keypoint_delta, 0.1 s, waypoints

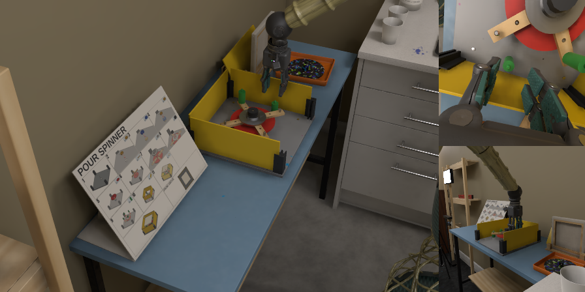R 179 1064 1579, -1 100 0, -92 -1 39, 46. Base. Camera 1173, 0 64 77, 100 1 0

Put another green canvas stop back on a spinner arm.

R505508501502500499502501499 B500500500
